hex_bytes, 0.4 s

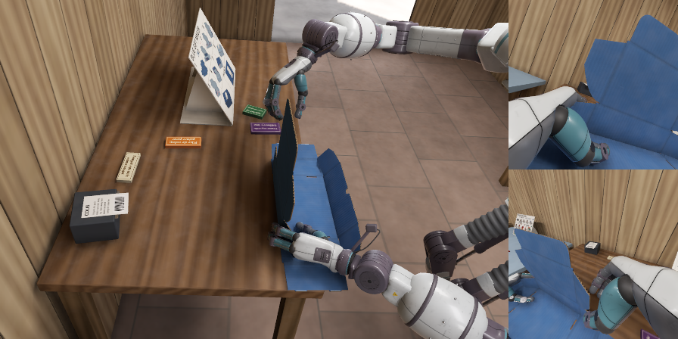R 151 695 1028, 11 88 -47, -97 -2 -26, 40, tips 21 28 153, 30 88 154, 6 88 154. L 155 872 721, -41 45 80, 90 31 29, 57, tips 32 -21 153, 30 -99 155, 6 -98 154. Base. Camera 1673, 5 67 74, 100 -7 0

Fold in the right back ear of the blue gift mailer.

91690E8C485F7A4774B768058587ED8007D27F98007E57F48008008008008008007A980080D7FE800800800800800800800800800
